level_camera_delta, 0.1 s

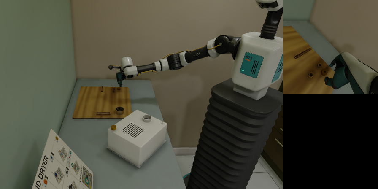R -106 703 1419, 0 100 0, -34 0 94, 22, tips 15 21 124, 15 73 125, 6 43 74, -10 40 66, -21 39 59. Base. Camera 761, 4 48 88, 100 -8 0

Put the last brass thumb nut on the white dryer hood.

R500503502500501500501t500500500i500500500m500500500r500500499l500500499 B500500500
